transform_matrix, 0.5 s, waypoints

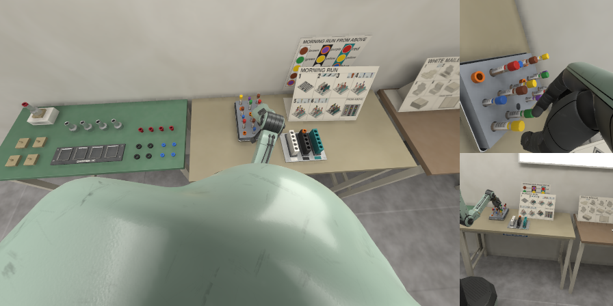R 624 90 145, 38 -28 -88, 61 79 1, 15, tips 20 32 149, 21 80 150, 7 52 89, -13 48 79. Base. Camera 85 27 853, 39 19 -90, 44 -90 0
matrix: -0.695 0.609 0.381 0.624 0.541 0.793 -0.280 0.090 -0.473 0.012 -0.881 0.145; gripper: 0.015; thumb: 0.020 0.032 0.149; index: 0.021 0.080 0.150; middle: 0.007 0.052 0.089; ring: -0.013 0.048 0.079
base: 0.000 0.000 0.000

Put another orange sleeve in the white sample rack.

matrix: -0.752 0.213 0.624 0.580 0.166 0.977 -0.134 0.178 -0.638 0.003 -0.770 0.136; gripper: 0.016; ring: -0.013 0.049 0.079
